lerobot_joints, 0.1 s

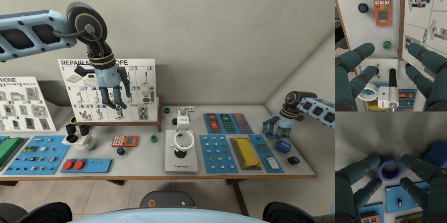R joints 82 68 -104 57 -83 83 -12, 426 -566 821, -22 0 -97, -97 -1 22, 26, tips 19 -22 131, 19 21 131, -19 20 131, -19 -22 131. L joints 128 46 -108 108 -62 92 57, 424 167 1085, 0 0 -100, 100 -2 0, 42, tips 19 29 131, 19 -29 131, -19 -30 131, -19 30 131. Torso joints 673. Base. Head 0 50. Camera 131 -1 1368, 64 0 -77, 0 -100 0
{"right_j1.pos": 81.6, "right_j2.pos": 67.7, "right_j3.pos": -103.7, "right_j4.pos": 57.1, "right_j5.pos": -83.3, "right_j6.pos": 82.8, "right_j7.pos": -11.8, "right_grip.pos": 23, "right_thumb_x.pos": 18.6, "right_thumb_y.pos": -21.6, "right_thumb_z.pos": 131.4, "right_index_x.pos": 18.6, "right_index_y.pos": 20.6, "right_index_z.pos": 131.2, "right_middle_x.pos": -18.6, "right_middle_y.pos": 20.5, "right_middle_z.pos": 131.2, "right_ring_x.pos": -18.6, "right_ring_y.pos": -21.6, "right_ring_z.pos": 131.0, "left_j1.pos": 128.1, "left_j2.pos": 46.0, "left_j3.pos": -108.3, "left_j4.pos": 108.2, "left_j5.pos": -62.4, "left_j6.pos": 91.5, "left_j7.pos": 57.3, "left_grip.pos": 38, "left_thumb_x.pos": 18.6, "left_thumb_y.pos": 29.2, "left_thumb_z.pos": 130.8, "left_index_x.pos": 18.6, "left_index_y.pos": -29.3, "left_index_z.pos": 131.2, "left_middle_x.pos": -18.6, "left_middle_y.pos": -29.6, "left_middle_z.pos": 131.2, "left_ring_x.pos": -18.6, "left_ring_y.pos": 29.7, "left_ring_z.pos": 131.0, "t1.pos": 672.7, "forward.pos": 0.0, "left.pos": 0.0, "turn_left.pos": 0.0, "pan.pos": -0.1, "tilt.pos": 49.9}

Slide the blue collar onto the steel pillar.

{"right_j1.pos": 81.6, "right_j2.pos": 67.7, "right_j3.pos": -103.7, "right_j4.pos": 57.0, "right_j5.pos": -83.3, "right_j6.pos": 82.8, "right_j7.pos": -11.8, "right_grip.pos": 15, "right_thumb_x.pos": 18.6, "right_thumb_y.pos": -15.6, "right_thumb_z.pos": 131.4, "right_index_x.pos": 18.6, "right_index_y.pos": 15.6, "right_index_z.pos": 131.2, "right_middle_x.pos": -18.6, "right_middle_y.pos": 15.5, "right_middle_z.pos": 131.2, "right_ring_x.pos": -18.6, "right_ring_y.pos": -16.6, "right_ring_z.pos": 131.0, "left_j1.pos": 128.1, "left_j2.pos": 46.0, "left_j3.pos": -108.3, "left_j4.pos": 108.2, "left_j5.pos": -62.4, "left_j6.pos": 91.5, "left_j7.pos": 57.3, "left_grip.pos": 39, "left_thumb_x.pos": 18.6, "left_thumb_y.pos": 29.3, "left_thumb_z.pos": 130.7, "left_index_x.pos": 18.6, "left_index_y.pos": -30.3, "left_index_z.pos": 131.1, "left_middle_x.pos": -18.6, "left_middle_y.pos": -29.7, "left_middle_z.pos": 131.5, "left_ring_x.pos": -18.6, "left_ring_y.pos": 30.2, "left_ring_z.pos": 131.0, "t1.pos": 672.7, "forward.pos": 0.0, "left.pos": 0.0, "turn_left.pos": 0.0, "pan.pos": -0.2, "tilt.pos": 49.9}
